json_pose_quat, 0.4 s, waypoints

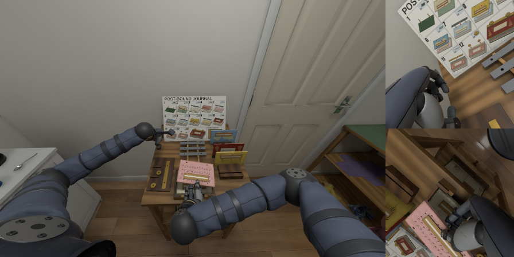R 398 96 110, 95 28 -15, -9 -22 -97, 0, tips 17 39 123, 21 54 126, 5 49 125, -12 45 121, -28 49 109. L 551 355 115, 5 1 -100, -94 -34 -5, 15, tips 17 -26 106, 17 -68 108, 6 -43 74, -10 -40 66, -22 -39 60. Base. Camera 132 27 631, 74 25 -63, 32 -95 0
{"right": {"position": [0.398, 0.096, 0.110], "rotation": [0.484, -0.646, 0.397, -0.437], "gripper": 0.000, "thumb": [0.017, 0.039, 0.123], "index": [0.021, 0.054, 0.126], "middle": [0.005, 0.049, 0.125], "ring": [-0.012, 0.045, 0.121], "little": [-0.028, 0.049, 0.109]}, "left": {"position": [0.551, 0.355, 0.115], "rotation": [0.020, -0.818, 0.574, -0.017], "gripper": 0.015, "thumb": [0.017, -0.026, 0.106], "index": [0.017, -0.068, 0.108], "middle": [0.006, -0.043, 0.074], "ring": [-0.010, -0.040, 0.066], "little": [-0.022, -0.039, 0.060]}, "base": [0.000, 0.000, 0.000]}

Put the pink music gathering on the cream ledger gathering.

{"right": {"position": [0.397, 0.099, 0.106], "rotation": [0.499, -0.648, 0.378, -0.433], "thumb": [0.015, 0.074, 0.104], "index": [0.019, 0.029, 0.113], "middle": [0.005, 0.037, 0.118], "ring": [-0.011, 0.043, 0.120]}, "left": {"position": [0.551, 0.355, 0.116], "little": [-0.021, -0.039, 0.060]}}
